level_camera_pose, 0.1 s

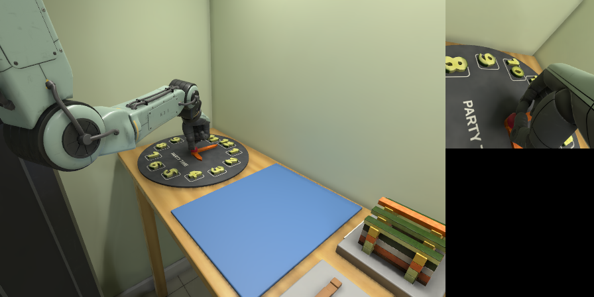R -102 375 767, 1 100 3, 19 -3 98, 0, tips 22 48 126, 26 63 129, 8 52 88, -13 49 78. Base. Camera 1270, 0 44 90, 100 0 0
R474594442501600503519497598000t500500500i500500500m500500500r500500500 B500500500

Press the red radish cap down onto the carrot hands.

R474597441500600502519498598000t503517492i503484491m500500497r500500496
